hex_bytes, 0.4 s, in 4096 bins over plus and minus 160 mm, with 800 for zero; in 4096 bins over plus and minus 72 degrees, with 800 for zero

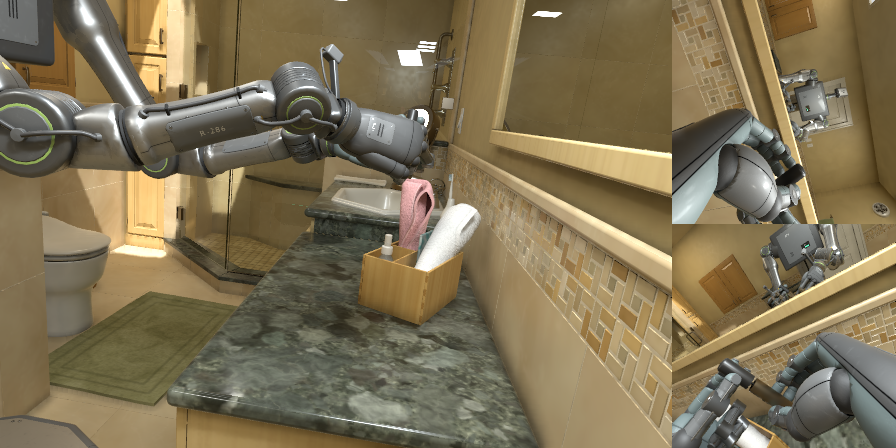R 121 69 806, 28 44 86, 95 1 -31, 12, tips 19 40 148, 28 70 149, 7 70 149, -12 51 66, -26 50 60. L 129 11 848, 39 -29 -87, -91 -22 -34, 19, tips 19 -37 148, 28 -74 149, 7 -73 149, -12 -51 67, -26 -49 61. Camera 453, 2 23 97, 99 -10 0

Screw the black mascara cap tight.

800800800800800800FFF8008008008008008008008008008008008008008008008238128138666CA7E4BDB8028398008037BE8018007C080080D8328637F880D847
